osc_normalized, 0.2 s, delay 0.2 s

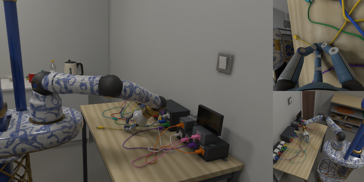R 468 -6 15, -46 54 -71, 46 -54 -71, 0, tips 0 -9 150, 6 1 148, -6 1 149. Base. Camera 59 -1050 547, 38 88 -27, 92 -39 4

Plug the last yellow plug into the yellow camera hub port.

[-0.002, -0.005, 0.054, 0.006, -0.004, 0.019, 1.00, 0.000, 0.000, 0.000, 0.000, 0.000, 0.000, 0.000, 0.000, 0.000, 0.000, 0.000, 0.000]
